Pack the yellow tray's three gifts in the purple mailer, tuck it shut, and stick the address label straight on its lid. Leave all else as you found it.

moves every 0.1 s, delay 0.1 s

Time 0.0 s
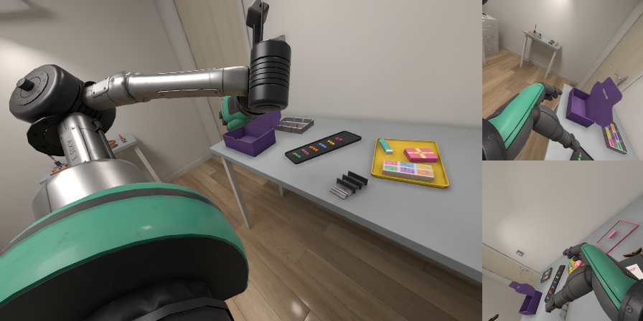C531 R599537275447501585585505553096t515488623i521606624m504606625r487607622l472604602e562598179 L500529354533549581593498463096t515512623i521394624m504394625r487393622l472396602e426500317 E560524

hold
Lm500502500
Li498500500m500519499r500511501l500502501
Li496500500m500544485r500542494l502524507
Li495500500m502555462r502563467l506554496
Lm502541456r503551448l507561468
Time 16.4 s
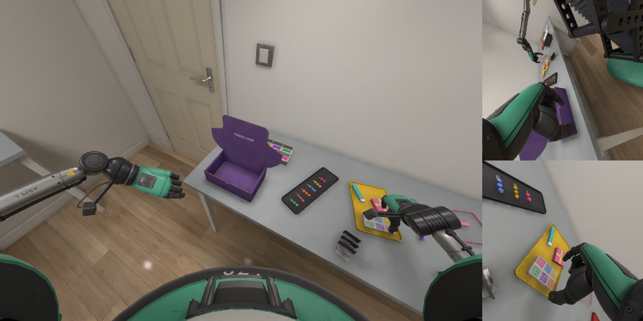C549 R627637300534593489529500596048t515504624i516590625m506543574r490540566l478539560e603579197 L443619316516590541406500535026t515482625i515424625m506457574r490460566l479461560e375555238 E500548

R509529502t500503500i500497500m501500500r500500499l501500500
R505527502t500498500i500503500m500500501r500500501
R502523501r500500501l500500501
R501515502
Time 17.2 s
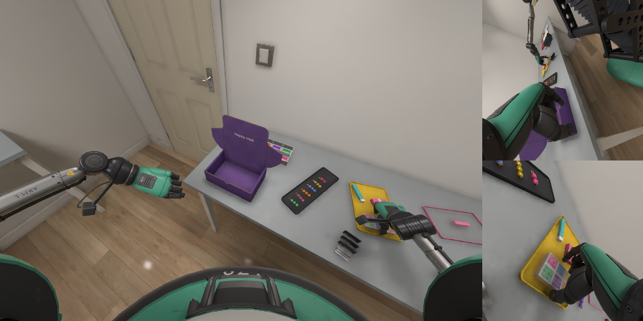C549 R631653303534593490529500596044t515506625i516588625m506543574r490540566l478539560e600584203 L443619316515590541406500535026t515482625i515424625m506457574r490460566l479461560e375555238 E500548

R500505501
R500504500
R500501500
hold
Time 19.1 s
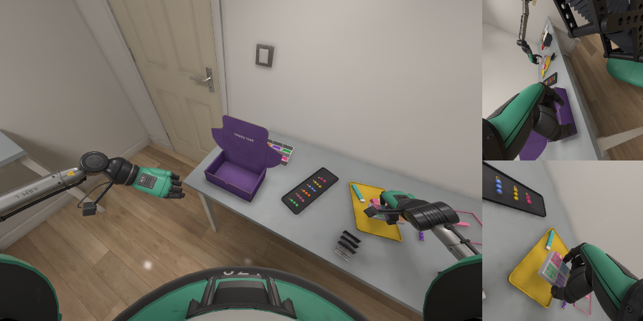C549 R628637304536593492524500597032t515514624i516579625m506544568r490540560l479539554e605578200 L443619316515590541406500535026t515482625i515424625m506457574r490460566l479461560e375555238 E500548

R444477518500482500500m500500497r500501498l500501498e512493514
R440489522500482500500 L500500500
R438497523500482500500
R437501523500483500500m500501498r499501499l500501499
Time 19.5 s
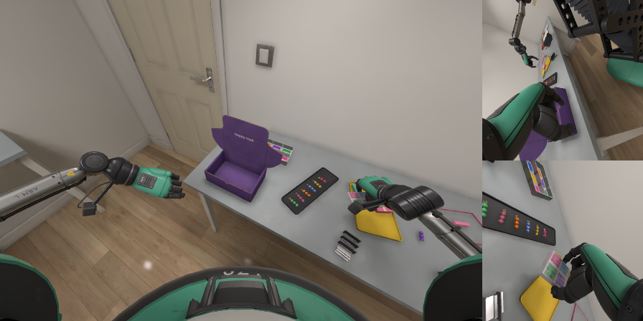C549 R603625313537593502496500600032t515514624i516579625m506544564r491540557l479540552e610574205 L443619316515590541406500535026t515482625i515424625m506457574r490460566l479461560e375555238 E500548

R437502520500483501500
R436501517500482501500
R434501514500482501500r500502499l500501499
R433501510500482501500
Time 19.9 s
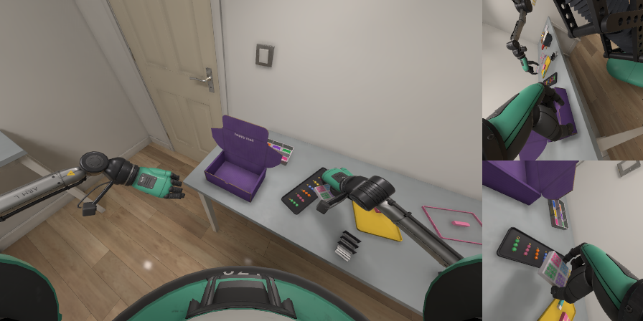C549 R577626321536593511471500596033t515514624i516579625m506545562r490541557l478541551e610579218 L443619316515590541406500535026t515482625i515424625m506457574r490460566l479461560e375555238 E500548

R433501507500482501500
R433501506501483501500
R433502507501483501500
R435503513500482500500
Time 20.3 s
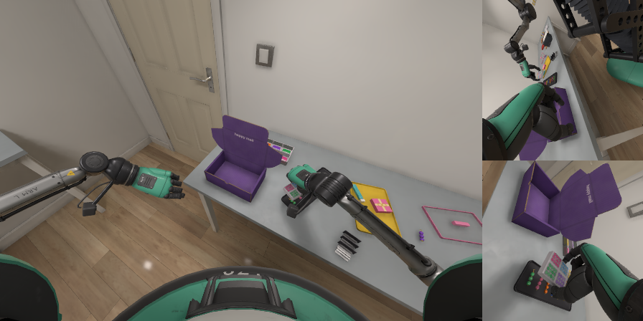C549 R549626324532593519449500586033t515514624i516579625m506545562r490543556l478542551e602589229 L443619316515590541406500535026t515482625i515424625m506457574r490460566l479461560e375555238 E500548

R437503520500481500500
R440505528500481501500
R444506534500482501500
R448507539500483501500
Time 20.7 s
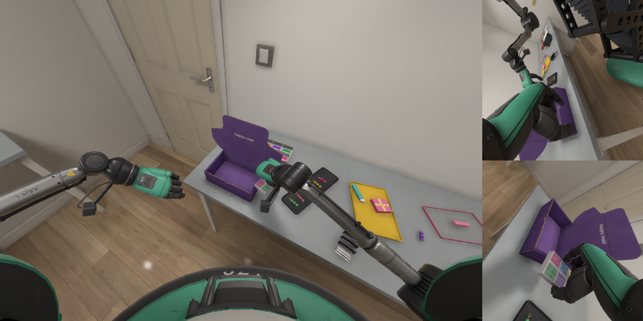C549 R524628334527593527428501570033t515514624i516579625m506545562r490543556l478542551e589596244 L443619316515590541406500535026t515482625i515424625m506457574r490460566l479461560e375555238 E500548

R452506539500484501500
R462505533500487501500
R473503524501490501500
R486502512
